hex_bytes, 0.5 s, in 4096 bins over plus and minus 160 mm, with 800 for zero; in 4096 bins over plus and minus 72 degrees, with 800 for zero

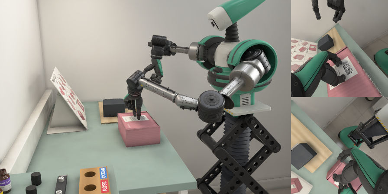R -5 300 1439, -69 71 -17, 65 70 29, 49, tips 15 15 124, 24 79 125, 6 79 125, -10 41 66, -21 39 60. L -42 423 1282, 5 100 2, 22 1 -97, 35, tips 15 -22 124, 23 -72 125, 6 -72 125, -10 -40 66, -22 -39 59. Base. Camera 1377, 0 25 97, 100 1 0

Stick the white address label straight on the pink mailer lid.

8008008008008008007D08008008008008008008008008008008008008008008008948017898008008009897FF8188008007F48008007DD800800800800800800800800800800
